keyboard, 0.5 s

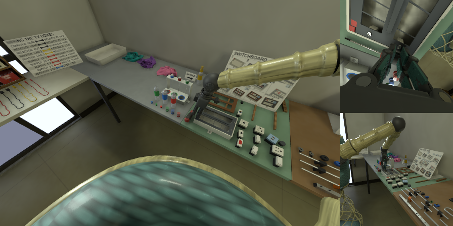R 167 543 450, -12 99 5, -41 -1 -91, 14. Base. Camera 602, 0 77 63, 100 0 0

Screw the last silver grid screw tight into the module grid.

> d1 r1 s17 i1 q52 j1
